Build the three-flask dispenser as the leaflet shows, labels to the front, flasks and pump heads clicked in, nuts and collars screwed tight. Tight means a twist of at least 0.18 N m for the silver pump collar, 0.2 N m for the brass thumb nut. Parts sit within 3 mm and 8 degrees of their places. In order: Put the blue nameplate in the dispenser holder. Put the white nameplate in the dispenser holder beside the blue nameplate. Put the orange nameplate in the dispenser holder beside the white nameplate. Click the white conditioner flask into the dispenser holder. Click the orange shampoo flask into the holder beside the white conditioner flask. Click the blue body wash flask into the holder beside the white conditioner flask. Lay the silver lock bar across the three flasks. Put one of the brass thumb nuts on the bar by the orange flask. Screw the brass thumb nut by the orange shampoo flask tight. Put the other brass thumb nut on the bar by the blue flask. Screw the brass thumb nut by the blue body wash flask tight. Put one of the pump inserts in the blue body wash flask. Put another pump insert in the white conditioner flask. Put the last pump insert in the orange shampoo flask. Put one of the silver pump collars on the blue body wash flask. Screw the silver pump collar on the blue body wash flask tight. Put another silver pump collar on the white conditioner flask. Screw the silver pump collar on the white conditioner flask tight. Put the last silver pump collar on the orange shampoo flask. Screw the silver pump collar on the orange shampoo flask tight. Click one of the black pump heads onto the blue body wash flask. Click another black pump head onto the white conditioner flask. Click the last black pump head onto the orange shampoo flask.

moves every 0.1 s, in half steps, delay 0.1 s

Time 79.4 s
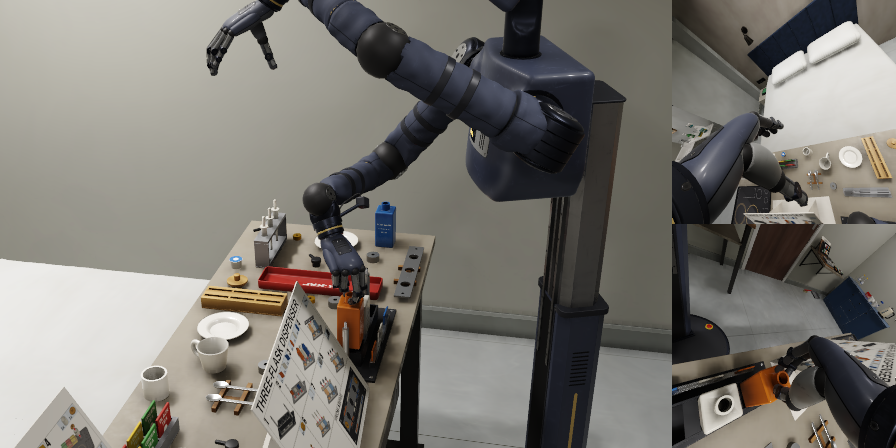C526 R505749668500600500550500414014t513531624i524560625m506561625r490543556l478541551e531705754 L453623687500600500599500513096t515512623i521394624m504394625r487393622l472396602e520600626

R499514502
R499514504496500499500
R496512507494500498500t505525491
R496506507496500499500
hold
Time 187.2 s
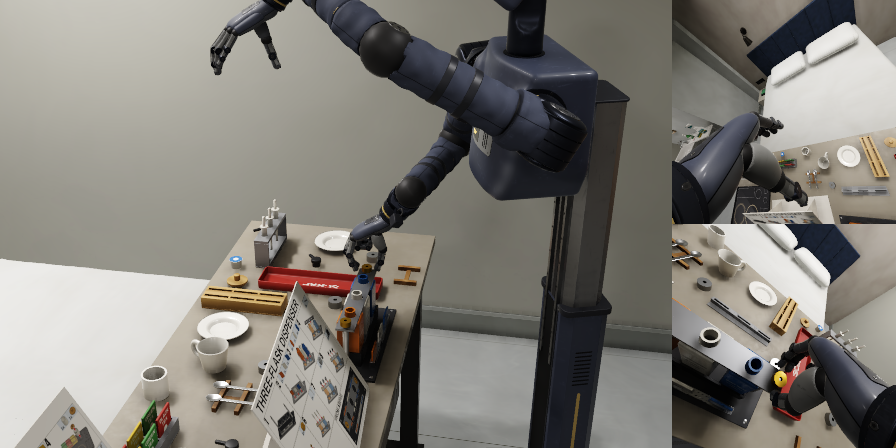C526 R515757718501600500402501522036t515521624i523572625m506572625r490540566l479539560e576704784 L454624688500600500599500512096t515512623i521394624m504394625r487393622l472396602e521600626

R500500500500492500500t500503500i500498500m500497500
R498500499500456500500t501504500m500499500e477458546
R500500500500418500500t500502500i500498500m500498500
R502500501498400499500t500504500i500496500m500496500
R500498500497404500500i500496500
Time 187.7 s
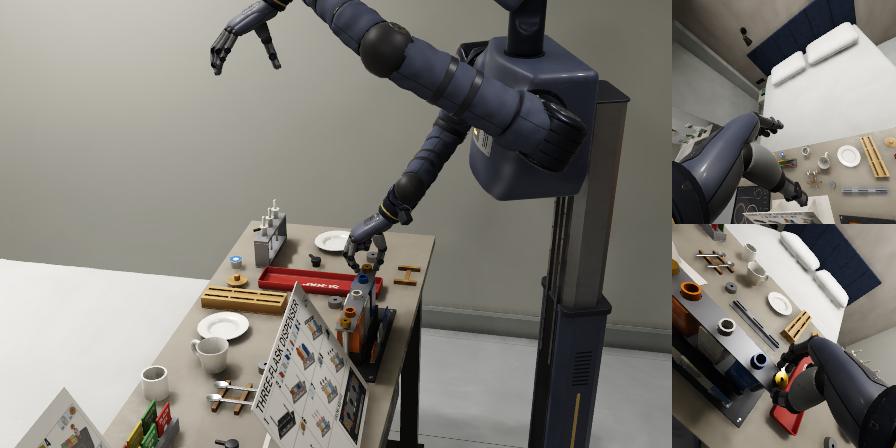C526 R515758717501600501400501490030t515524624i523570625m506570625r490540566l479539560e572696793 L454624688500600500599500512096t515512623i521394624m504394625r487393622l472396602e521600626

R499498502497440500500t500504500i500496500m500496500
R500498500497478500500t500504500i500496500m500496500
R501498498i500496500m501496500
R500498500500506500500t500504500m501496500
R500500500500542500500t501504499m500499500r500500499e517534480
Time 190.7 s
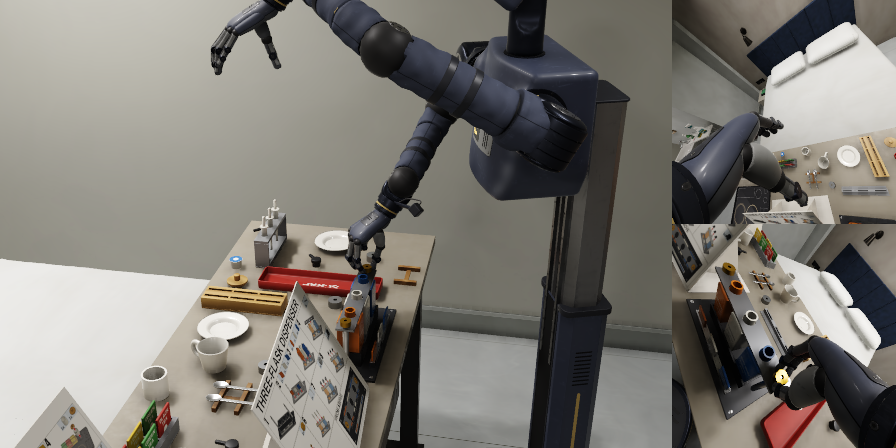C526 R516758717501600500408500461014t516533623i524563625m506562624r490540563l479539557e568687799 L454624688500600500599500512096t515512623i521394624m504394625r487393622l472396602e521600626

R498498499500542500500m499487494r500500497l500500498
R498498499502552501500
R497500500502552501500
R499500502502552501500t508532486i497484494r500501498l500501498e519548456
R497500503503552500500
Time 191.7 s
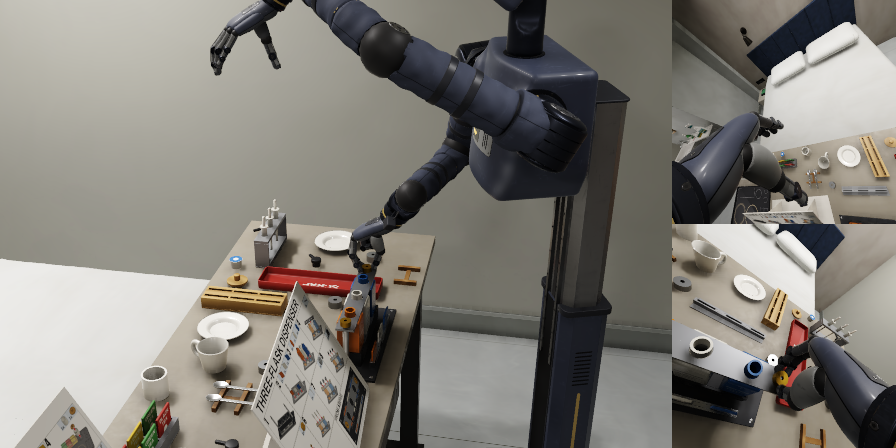C526 R515758717500600500409500542012t508533623i525560625m506561624r490541557l478541551e578709778 L454624688500600500599500512096t515512623i521394624m504394625r487393622l472396602e521600626

Rt516531486i495484494m500489495l500501500
R498500499500502500500
hold
Rt517532485i496482493
hold
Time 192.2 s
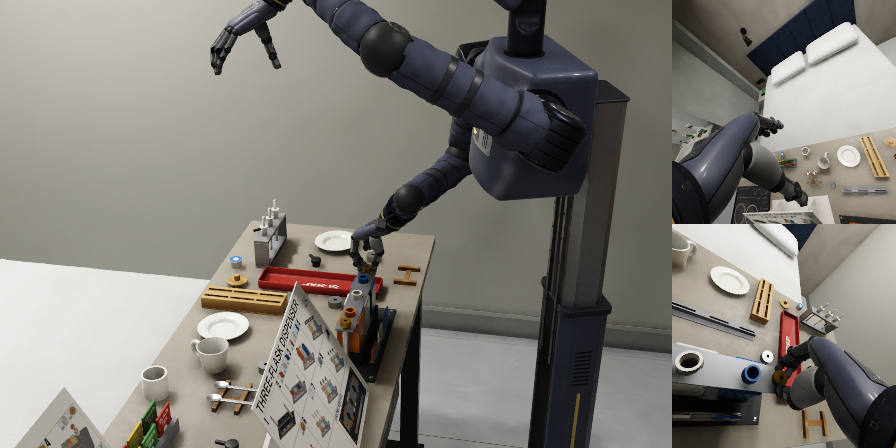C526 R516758718500600500416500554012t509533623i524561625m506559624r490542556l478542551e579712774 L454624688500600500599500512096t515512623i521394624m504394625r487393622l472396602e521600626

hold
Rt510517495i497490497m500494498
R497502500t499500500i499500500m500499500
Rt500499500i500502500m500501500
R498502499t500498500i500503500m500503500
R500500497t501498500i500504500m500505500
R500496497t503493500i500507500m500508500r500499502l500499501
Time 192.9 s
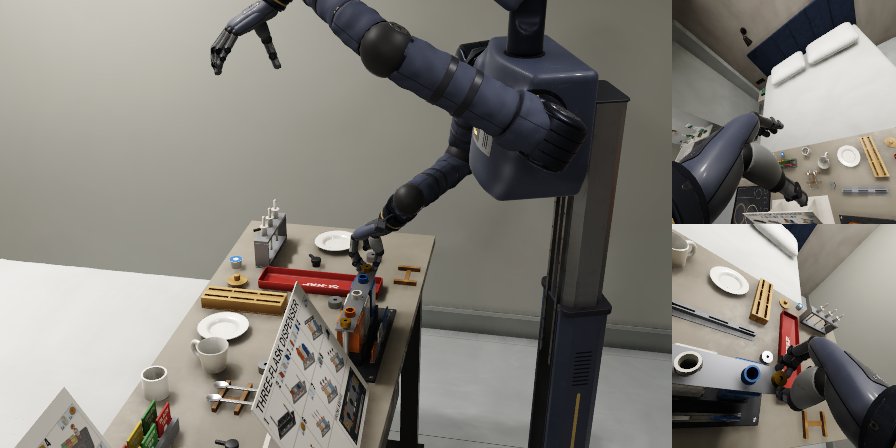C526 R515758718500600500416500554016t508531624i525563625m506560624r490542556l478542551e579712774 L454624688500600500599500512096t515512623i521394624m504394625r487393622l472396602e521600626

Rt506493501i499506500m500508501r501497503l501498505
Rt507494501i499503500m500504501r500498506l500499503
Rt504499501r500499504l501499506
Rt502501500r500500503l501499504
R502500501500494500500r500500502
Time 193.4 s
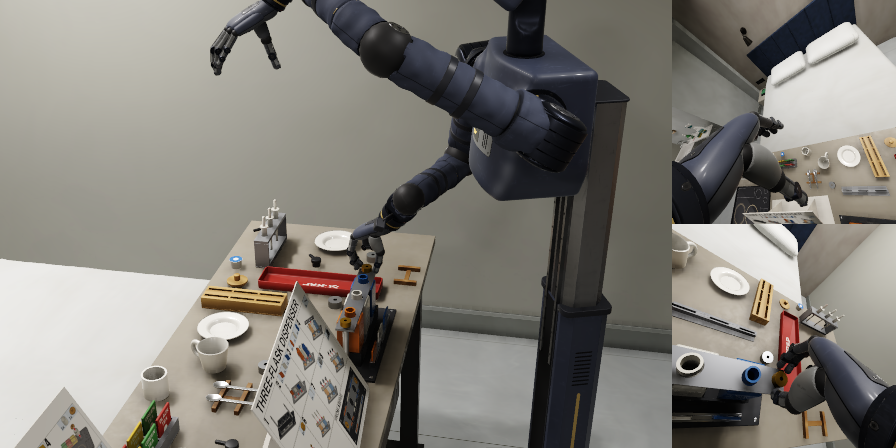C526 R515758717500600500416500554031t514523625i524570625m506569625r490540561l478540555e579712773 L454624688500600500599500512096t515512623i521394624m504394625r487393622l472396602e521600626

R500498500500464500500r500500502l500500502
R500494500500432500500r500500502l500500501
R500494500500416500500m500501500r500500502l500500501e468426594
R500498500498412499500t500504500i500496500m500497500r500500502
R500504500497412500500t500512500i500488500m500489500
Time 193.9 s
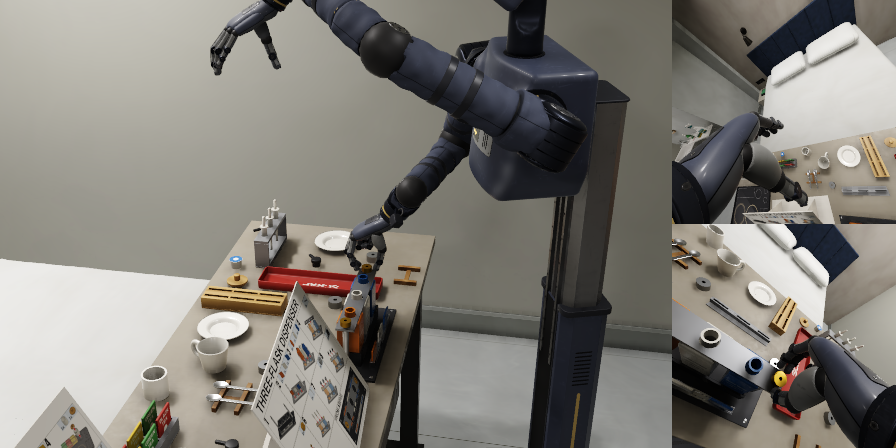C526 R515757717500600501401500515030t515524624i524570625m506569625r490540565l479539559e575702787 L454624688500600500599500512096t515512623i521394624m504394625r487393622l472396602e521600626

R501506498497420500500
R500502500497450500500t501508498i499496499m500497499
R500502500t502520492i498494496m500494496r500501498l500500498
Rt502532485i497488494m499489493r500500497l501500497
Rt501529487i498487495
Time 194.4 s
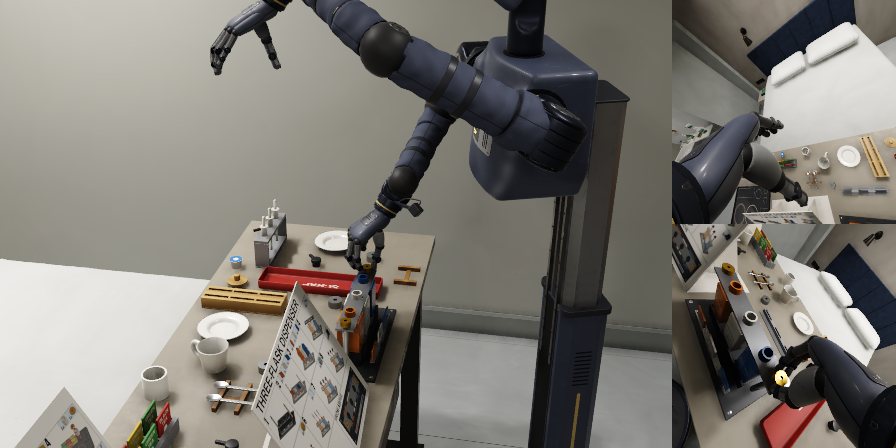C526 R515758717500600500408500461017t517531624i523563625m506563625r490540565l478539559e568687799 L454624688500600500599500512096t515512623i521394624m504394625r487393622l472396602e521600626

R498498499500500500500t501530487i498486495m500487494r500500497l501501497
R497498497500502500500i498485495r500500497
R497498497500520500500l500500498
R498498499500542500500i498486495r500500497l500500498
R497500500500552500500e521546466
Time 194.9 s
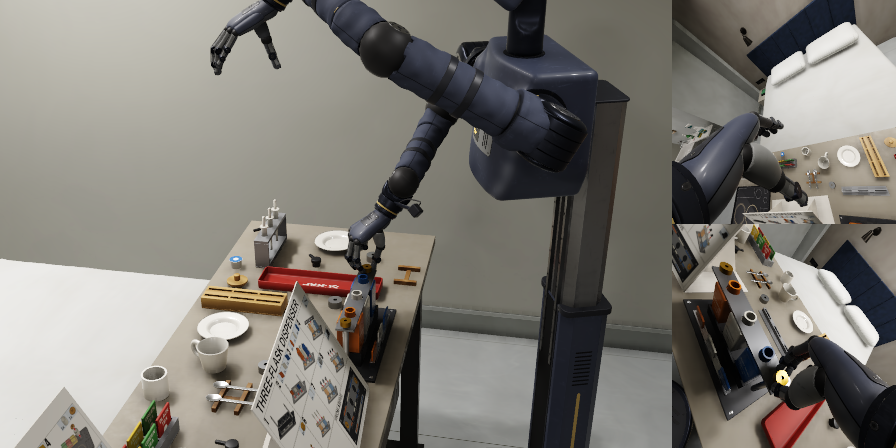C526 R515758717501600500406501466015t516532624i523562625m506563624r490540561l479540555e569689798 L454624688500600500599500512096t515512623i521394624m504394625r487393622l472396602e521600626

R497500500502552501500r500501497l500501498
R496498502502552501500
R497500503502554501500
R496500505503554500500t509529487i498488495m499484493r500501499l500501498
R498498506503554500500t512529487e512544445
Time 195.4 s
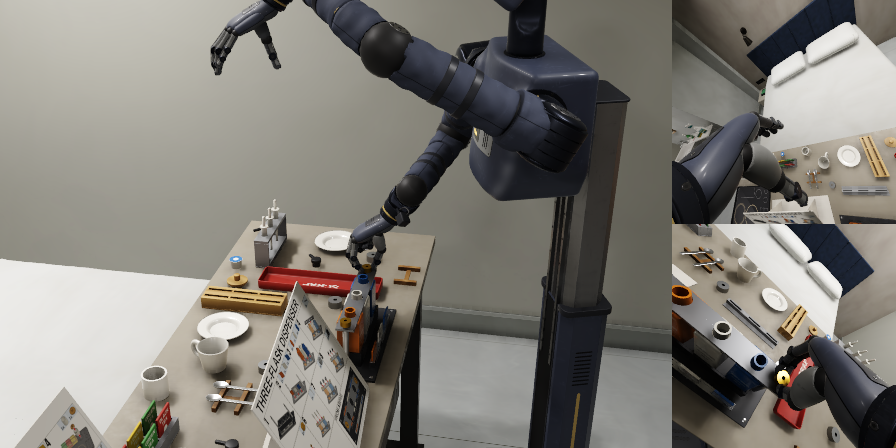C526 R516758716500600499401500514014t508533623i524560624m507564625r490541557l478541552e576702787 L454624688500600500599500512096t515512623i521394624m504394625r487393622l472396602e521600626

R498498509503554500500
R499498507503550500500t515529487i497490496m498484492r499501499
R499498507503532500500
R501498508500514500500t516529487r499501499
hold
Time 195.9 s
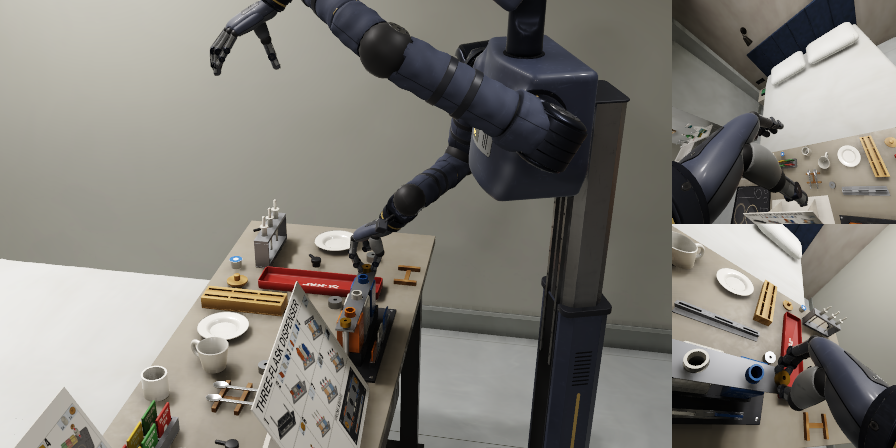C526 R515758716501600500414501551012t507534622i525559624m506564625r490542556l478542551e579712773 L454624687500600500599500512096t515512623i521394624m504394625r487393622l472396602e521600626

Rt518529487
R501498508503502500500
hold
Rt518529486i496488495r500501500
hold
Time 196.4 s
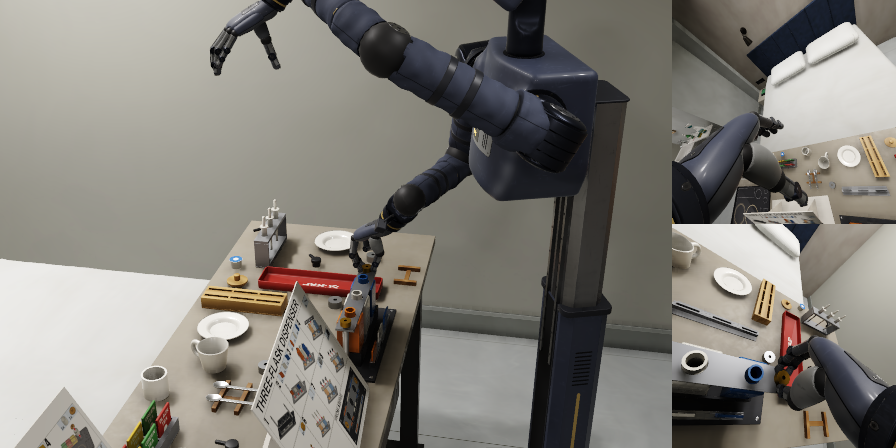C526 R515758716501600499415501553013t509534623i525560624m505564624r490542556l478542551e579712773 L454624688500600500599500512096t515512623i521394624m504394625r487393622l472396602e521600626

Rt514523491i497491497m500488495
R498500509t504508498i499497499m500496499r500499500
R498502509t499500500i501500500m500501500
Rt499498500i500502500m500502500
Rt500498500i500503500m500504500
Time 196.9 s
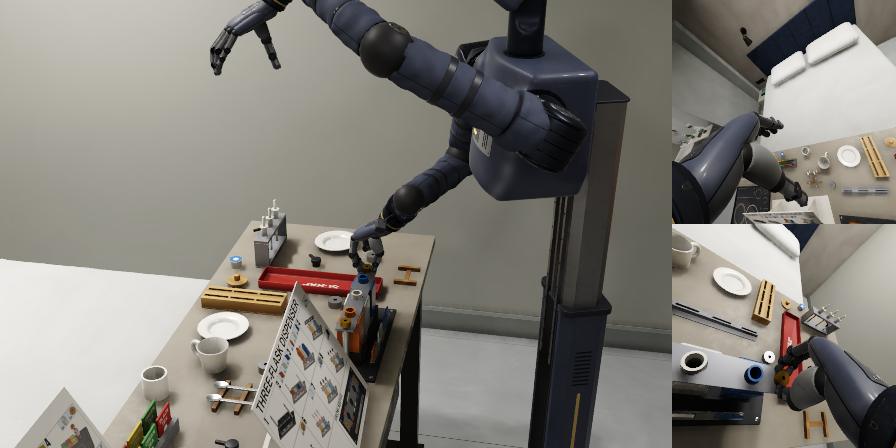C526 R515758717500600500415501553016t509531623i525561624m505564624r490542556l478542551e579712773 L454624688500600500599500512096t515512623i521394624m504394625r487393622l472396602e521600626

R500498503t500498499i500504500m500505500
R500496500t503494500i499506500r500499504l500498504
Rt505494501i499504501m501501501l500499503
Rt505496501i499503501m501500501r500499507l501498506
Rt503499501m501500501r500499505l501499503
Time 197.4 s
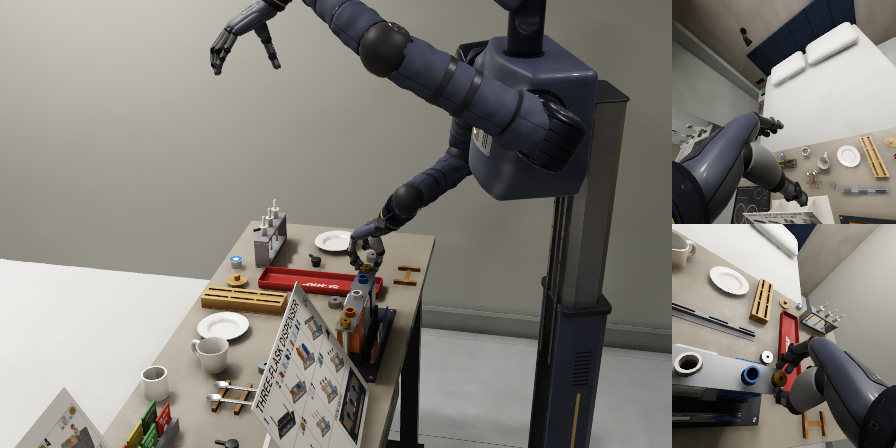C526 R515758718501600500416500554026t511526623i525567625m505569624r490541558l478541552e579712773 L454624688500600500599500512096t515512623i521394624m504394625r487393622l472396602e521600626

Rr500499505l500500502
Rr500500501l500500502
Rt500497501i499506501m500497498
Rt500486502i497518502m499483486l501499503
Rt500473501i495528501m499476469r500500501
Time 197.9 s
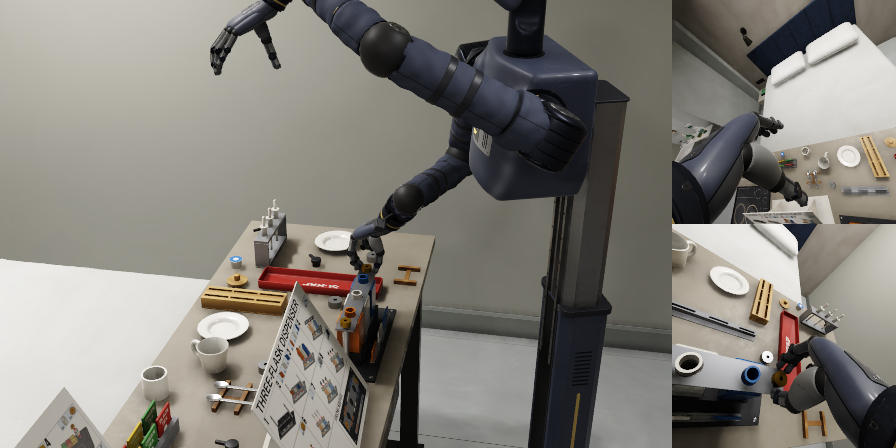C526 R515758718501600500416500554030t514523625i524570626m506568625r490540564l478539558e579712773 L454624688500600500599500512096t515512623i521394624m504394625r487393622l472396602e521600626

Rt501469498i495529498m500479460
Rt501477497i494519496m501485463r500500502
Rm501499480
Rm500500491
Rm500500495
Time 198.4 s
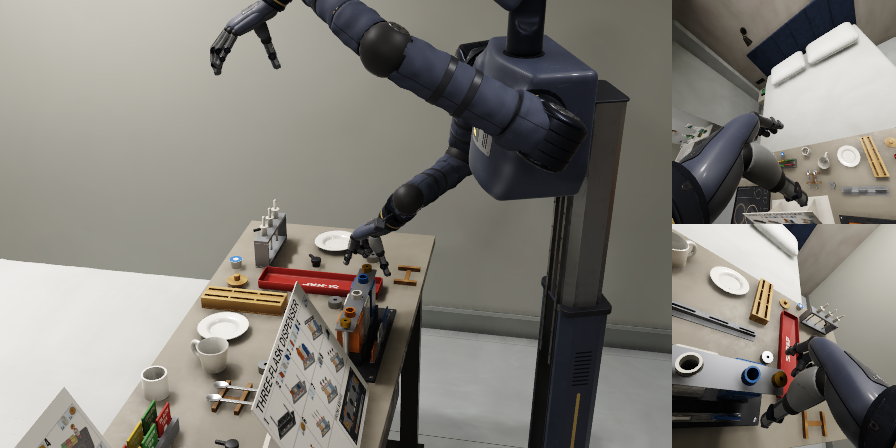C526 R515758717501600500416500554069t515489623i516604624m506544579r490540566l479539560e579712773 L454624688500600500599500512096t515512623i521394624m504394625r487393622l472396602e521600626

R499496502
R499480502
R495462506t499508501i499496501
R479454522500494500500t499516501i499489501
R460458542500486500500t500515501i500489501e473468548
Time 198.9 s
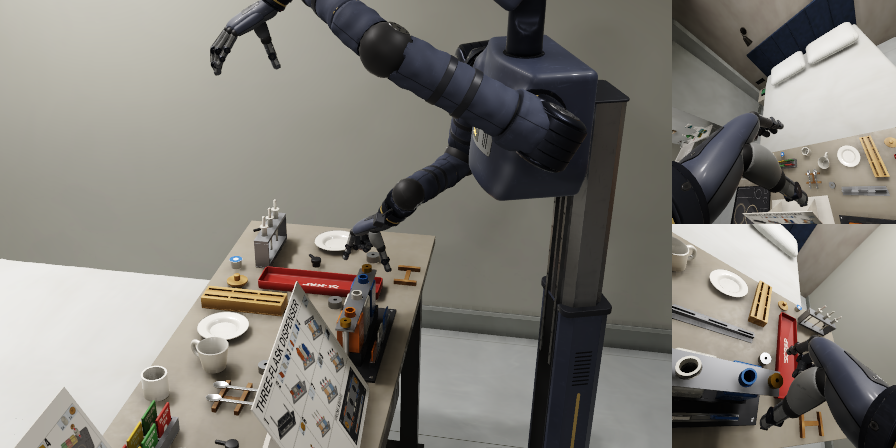C526 R515755718501600500416501554071t515488623i516605624m506544574r490540566l479539560e578712773 L454624688500600500599500512096t515512623i521394624m504394625r487393622l472396602e521600626

R442476559500474500500t500512500i500487500e469446574
R431494573500464500500t500513500i500488500e472428589
R425502583500460500500t500514500i500487500
R419502586497460500500t500513500i500487500
R418502585497460500500t500510500i500488500
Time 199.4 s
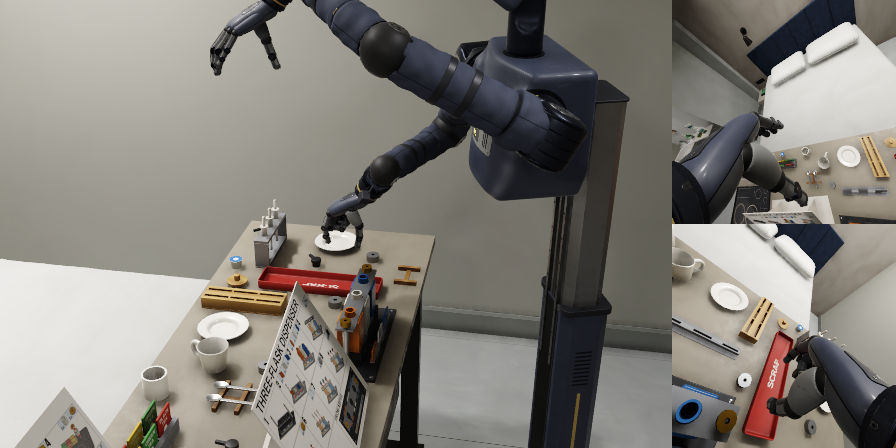C526 R499748735501600501405501530036t515513624i515584625m506544574r490540566l479539560e571696792 L454624688500600500599500512096t515512623i521394624m504394625r487393622l472396602e521600626

R418502585500460500500t500509500i500488500
R418502588500460500500t500508500i500489500
R417502589499462502500t500502499i500496499
R415502591499462502500t502513496i502485496m500500498r500500498l500501498
R418502588499462502500t500501500i500498500m500499500r500499500l500501500e452458507
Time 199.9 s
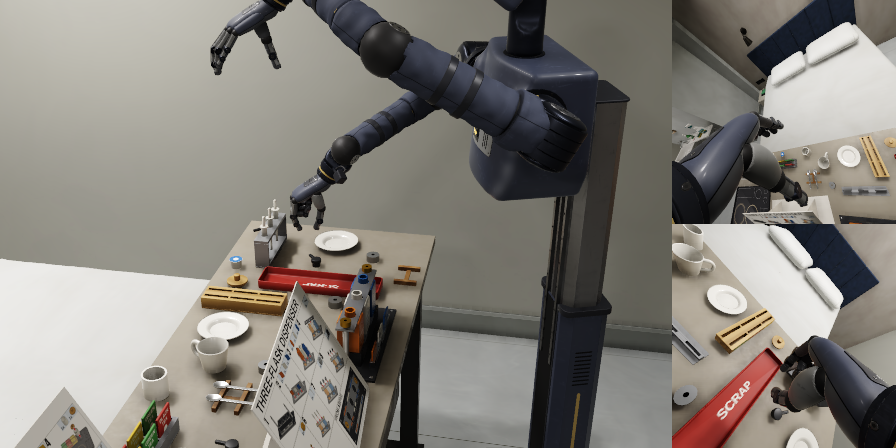C526 R477749758501600501400502494014t515526624i515567625m506544574r490540566l479539560e563676805 L454624688500600500599500512096t515512623i521394624m504394625r487393622l472396602e521600626

R423500582499464502500t501512497i501488497m500500499r500500498l500500499
R431500575499468502500t499496502i498505502m500500501r500500501l500500501
R435502571500470503500t500505499i500495499r500501500l501500500
R432502571502468501500t499494502i499507502m500500501r500500501l500500501
R439502563500470500500
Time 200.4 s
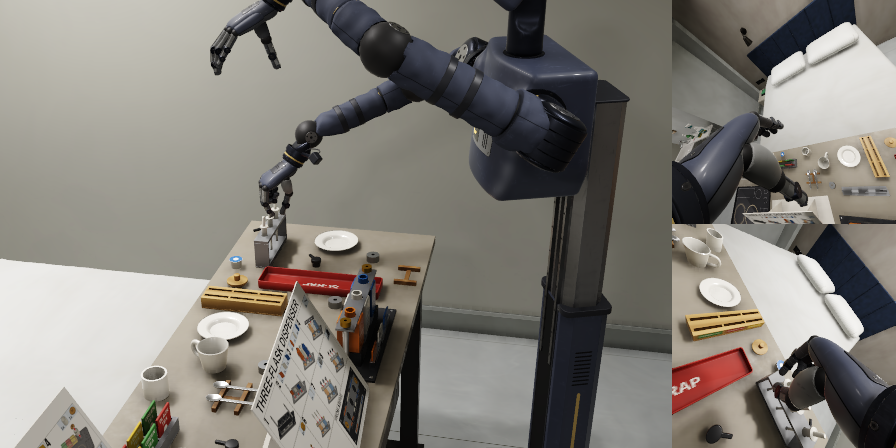C526 R456749780501600500407501462005t515532623i516561624m506543574r490540565l479539559e551672803 L454624688500600500599500512096t515512623i521394624m504394625r487393622l472396602e521600626

R454502545499478502500
R474502528502486501500
R491500511
R500498503l501500500
hold
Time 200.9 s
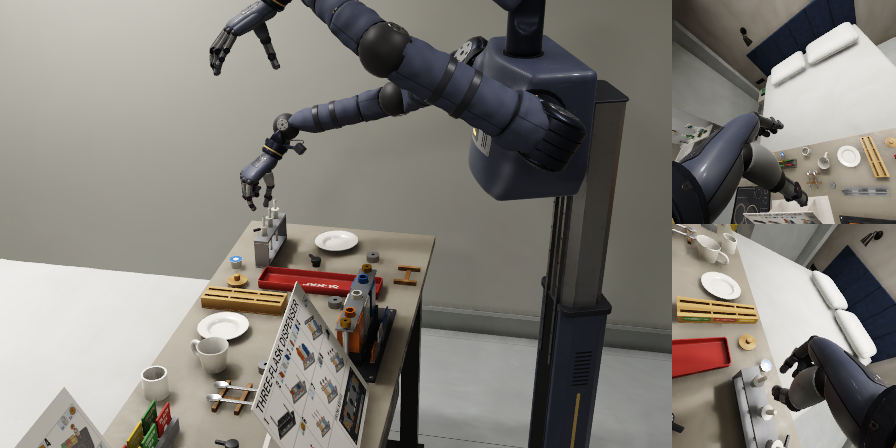C526 R446750791501600500415501447010t515528624i515564625m506544574r490540566l478539560e538678793 L454624688500600500599500512096t515512623i521394624m504394625r487393622l472396602e521600626

hold
R505508494499500502500
R509518486
R512526486
R510530488t500504500i500497500
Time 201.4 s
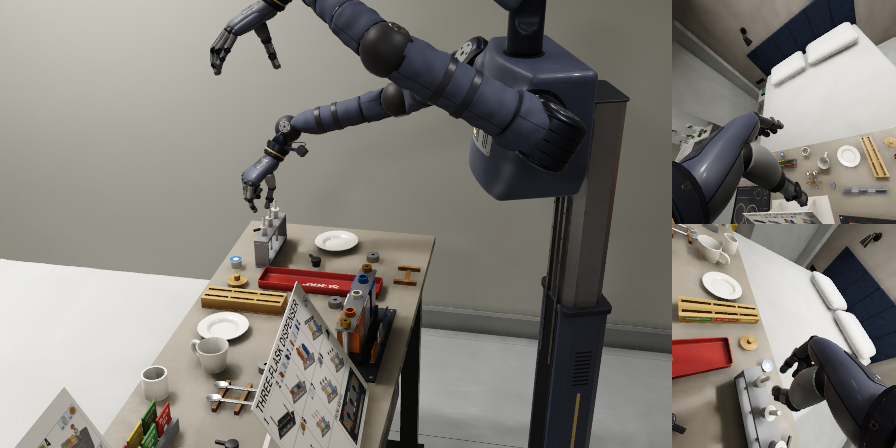C526 R447752789500600500415500447011t515528624i515565625m506544574r490540566l479539560e540679793 L454624688500600500599500512096t515512623i521394624m504394625r487393622l472396602e521600626

R506530492t500505500i500496500
R503526497
R500514500t500505500i500496500
Rt500504500i500496500
Rt500504500i500496500
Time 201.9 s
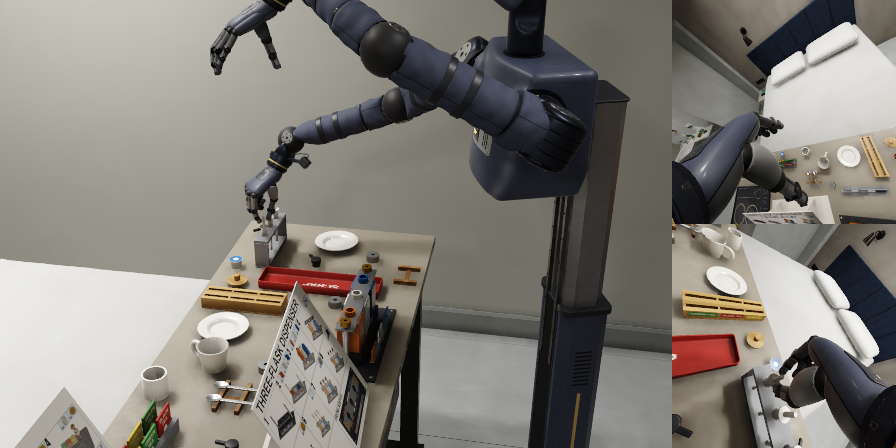C526 R448758788500600500415500447004t515533624i516561625m506543574r490540566l479539560e540682791 L454624688500600500599500512096t515512623i521394624m504394625r487393622l472396602e521600626

Rt500504500i500496500
Rt500504500i500495500
Rt500501499i500498499
Rt501505498i501494498m500500499r500500499l500500499
Rt501509497i501492497m500500497r500500497l500500497
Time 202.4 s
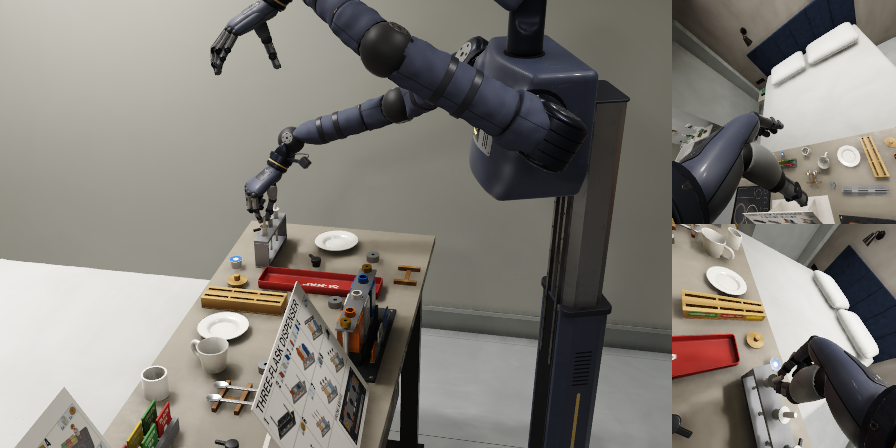C526 R448758788500600500415500447000t515537625i516557626m506543574r490540566l479539560e540682791 L454624688500600500599500512096t515512623i521394624m504394625r487393622l472396602e521600626

hold
Rm500500497r500500497
R501496498m500500497r500500497l501501498
R501480498m500500497l501501498
R502458501m500500497r500500497l501501498
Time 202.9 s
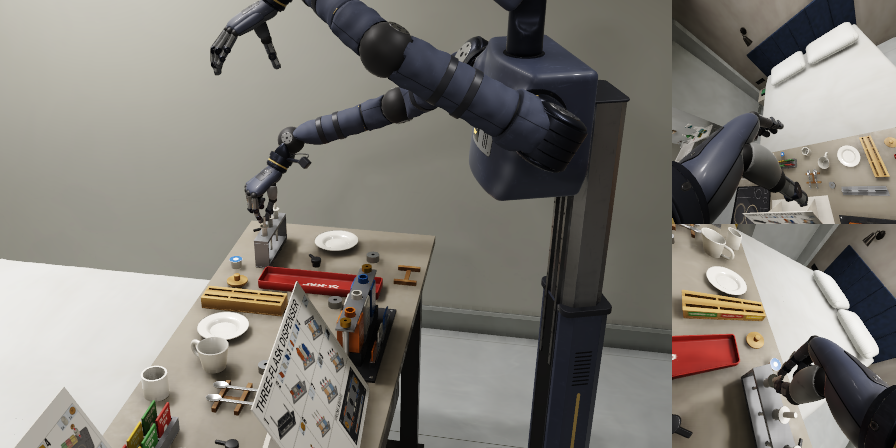C526 R448758788500600500415500447000t515538624i516556625m506544570r490540562l479540556e540682791 L454624688500600500599500512096t515512623i521394624m504394625r487393622l472396602e521600626

R502432501m500500497r500500497l500500498
R500414500
R500408500i501492497m500500497r500501497l500500498
R504412495
R518428476500494500500m500500497l500501498e524456531
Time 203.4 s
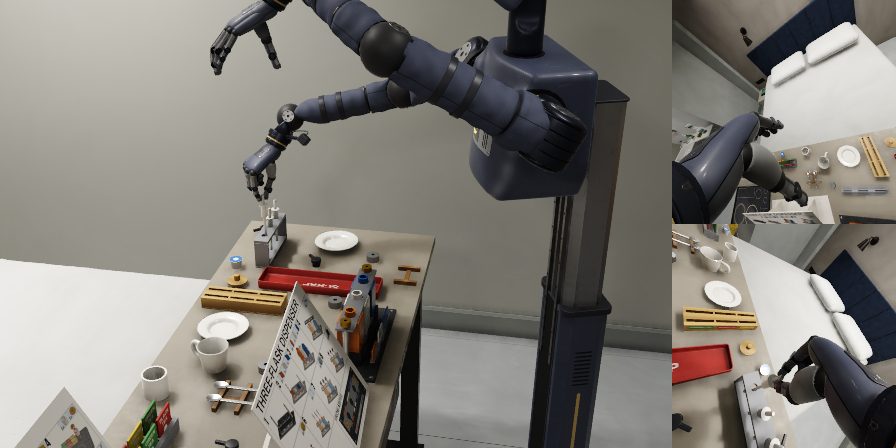C526 R448740788500600500415500447000t515538624i516556625m506544566r490540558l479540553e544673799 L454624688500600500599500512096t515512623i521394624m504394625r487393622l472396602e521600626

R537446453500488500500
R558470428500480500500m500501498r499501499
R571486410498476499500
R576492404498474499500
R576492404498472499500r500502499
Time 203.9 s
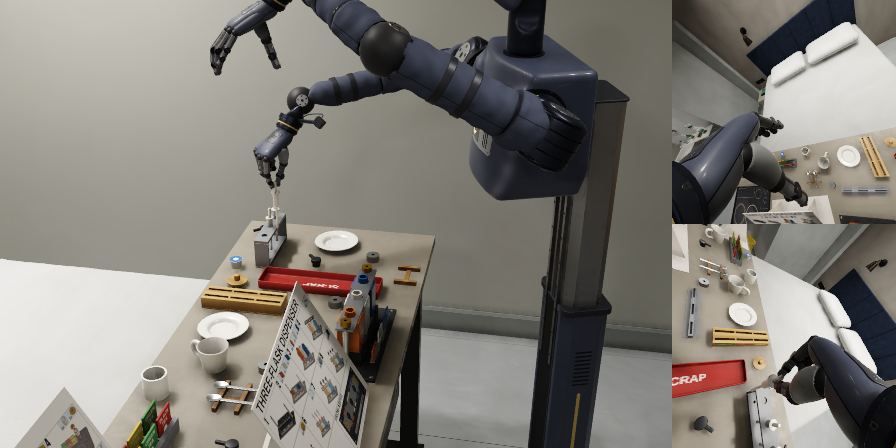C526 R460727773499600500423500436000t515538624i516556625m507545563r490541556l478541551e552663807 L454624688500600500599500512096t515512623i521394624m504394625r487393622l472396602e521600626

R575494401498472499500
R575494401498474499500
R577494403500474500500
R576494404500474500500
R576492404498472499500
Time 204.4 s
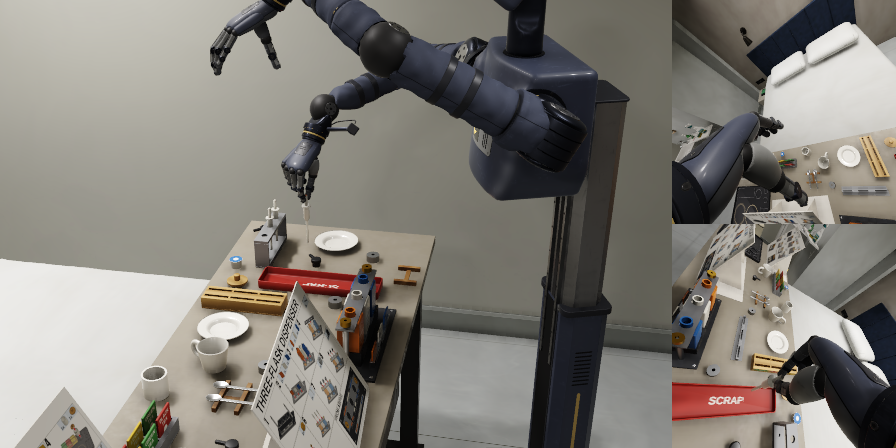C526 R481725747499600501442500419000t515538624i516556625m507545563r490543556l478541551e557659810 L454624688500600500599500512096t515512623i521394624m504394625r487393622l472396602e521600626

R575492401498472499500
R575492401498474499500
R573492404498474499500
R571494410500474500500e474538478
R564494418500478500500
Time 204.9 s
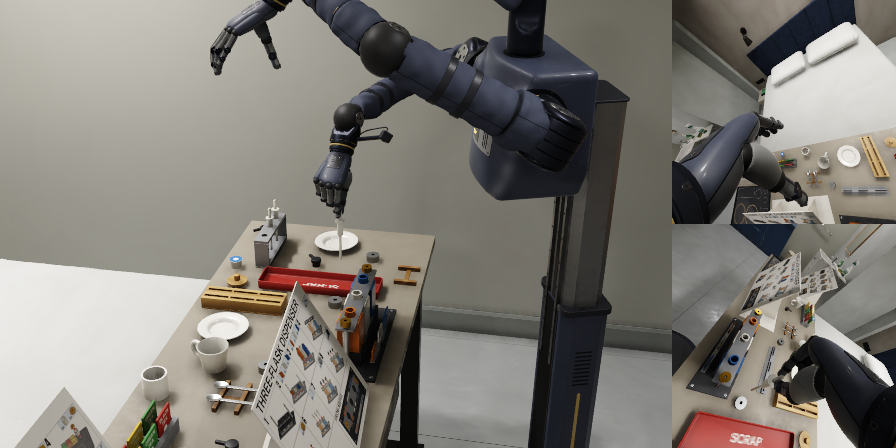C526 R501723720500600500464500407000t515538624i516556625m507545563r490543555l478541551e555666807 L454624688500600500599500512096t515512623i521394624m504394625r487393622l472396602e521600626

R547494438498484499500
R532496459498488499500
R517498480
hold
hold
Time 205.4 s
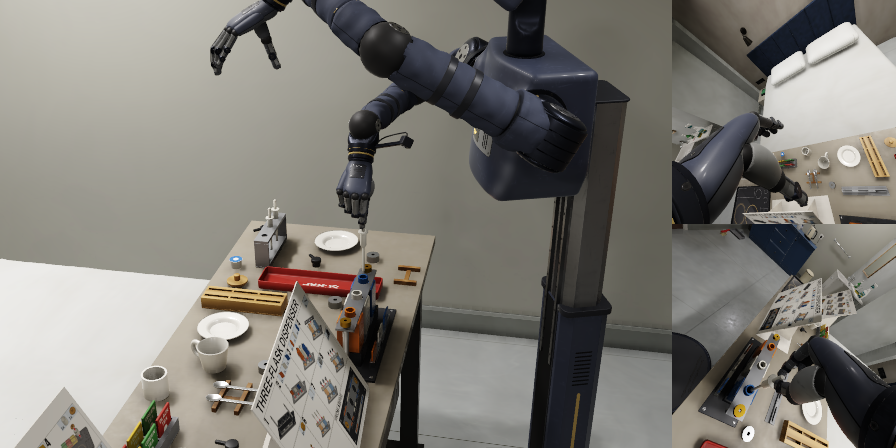C526 R513722706500600500477500403000t515538624i516556625m507545563r490543555l478541551e550673802 L454624688500600500599500512096t515512623i521394624m504394625r487393622l472396602e521600626

hold
R500504497
R500510494
R500512497
R500514500
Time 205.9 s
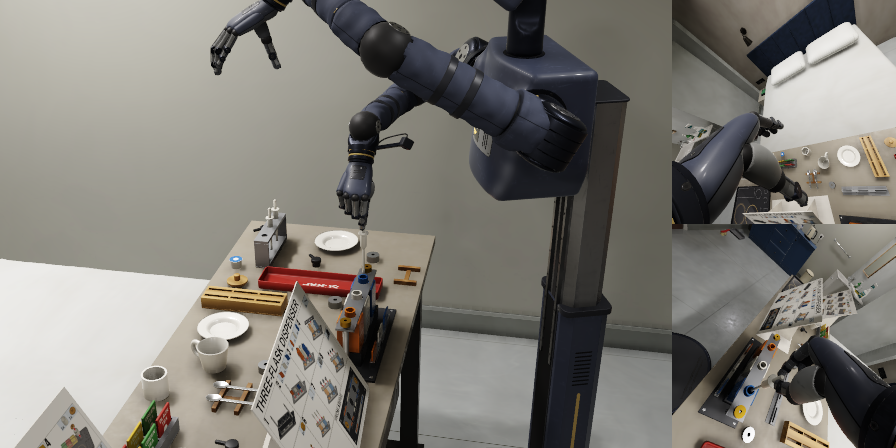C526 R513723705500600500477500403000t515538624i516556625m507545563r490543555l478541551e550674801 L454624688500600500599500512096t515512623i521394624m504394625r487393622l472396602e521600626

R500526500
R500540500
R500556500498500499500
R500566503497500500500
R499558504497500500500
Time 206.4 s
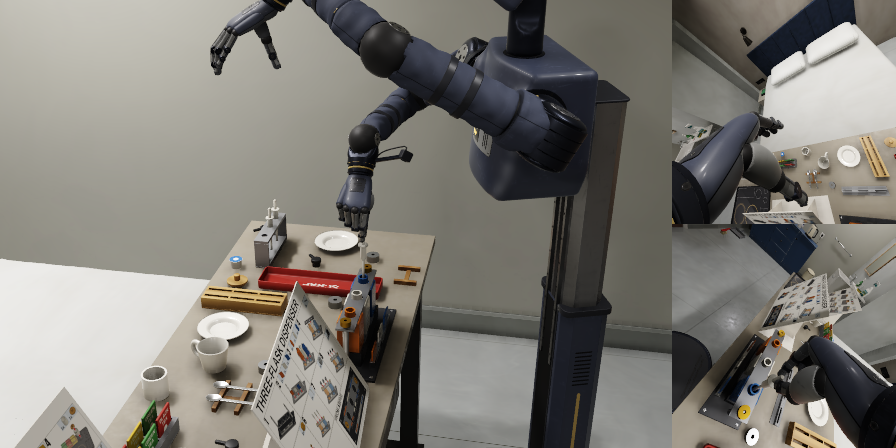C526 R512732705500600499477499403000t515538624i516556625m507545563r490543555l478541551e551677800 L454624688500600500599500512096t515512623i521394624m504394625r487393622l472396602e521600626

R500546503
R499536502
R500530500
R500528500
R500528500
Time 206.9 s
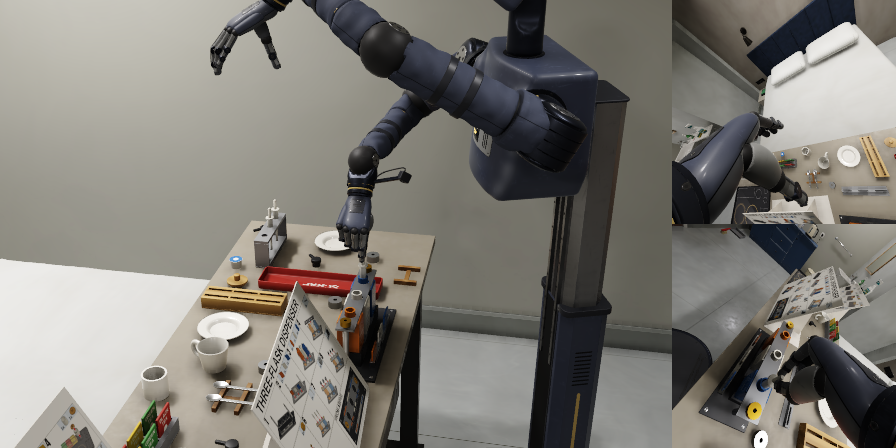C526 R512745706500600498477498403000t515538624i516556625m507545563r490543555l478541551e553681799 L454624688500600500599500512096t515512623i521394624m504394625r487393622l472396602e521600626

R500528500
R500526500
R503516500
hold
R500500500
